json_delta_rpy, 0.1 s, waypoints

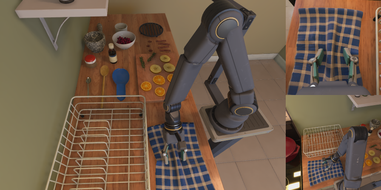R 348 101 19, -1 62 -79, 100 1 0, 59. Camera 517 241 673, -12 -58 -81, -98 18 2

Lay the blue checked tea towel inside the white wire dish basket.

{"arm": {"position": {"x": 0.3, "y": 0.1, "z": -4.8}, "rotation": {"roll": -0.2, "pitch": -0.2, "yaw": 0.4}, "grip": 0.51}}
